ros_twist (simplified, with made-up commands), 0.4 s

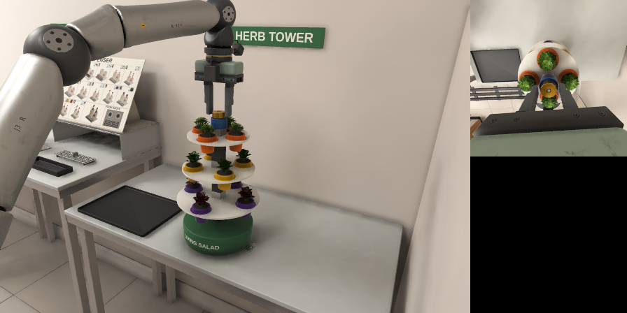R 638 -38 374, 1 0 -100, 5 -100 0, 42. Base. Camera -58 -470 560, 82 45 -35, 49 -87 2

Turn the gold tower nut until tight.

twist: {linear: {x: -0.001, y: 0.000, z: -0.001}, angular: {x: -0.02, y: 0.00, z: 2.09}}
gripper: {position: 0.042}
cmd_vel: {linear: {x: 0.000, y: 0.000}, angular: {z: 0.000}}
